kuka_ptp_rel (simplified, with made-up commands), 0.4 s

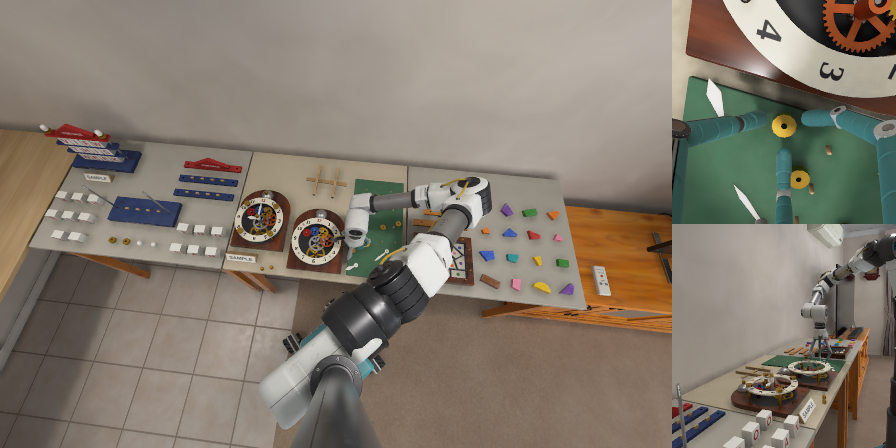R joints 23 77 -64 116 -122 62 -78, 273 -338 38, 0 -1 -100, 53 -85 0, 38, tips 0 -25 200, 22 13 199, -22 12 199. Torso joints 507. Base. Head -39 67. Camera 19 -48 1228, 30 -24 -92, -62 -78 0

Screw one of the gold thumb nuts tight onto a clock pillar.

PTP_REL {A1 -0.49, A2 -0.87, A3 -0.31, A4 -1.44, A5 -0.30, A6 -0.81, A7 -0.44}
GRIP(37.8)
